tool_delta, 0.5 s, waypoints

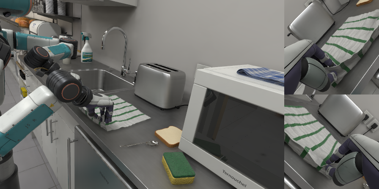R -108 331 590, 15 97 21, 58 -26 77, 0, tips 15 44 119, 20 57 122, 4 53 122, -12 50 120, -27 52 107. L -261 332 767, 22 97 7, -92 23 -32, 0, tips 14 -44 119, 21 -56 121, 4 -55 120, -13 -52 119, -28 -55 107. Camera 1289, 4 35 94, 99 -13 0

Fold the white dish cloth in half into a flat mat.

R497517486505499500500t503519490i500485495m500495497r500500500l500500500 L495484487495499500500t504482490i499513495m501502499r500500500l500500500
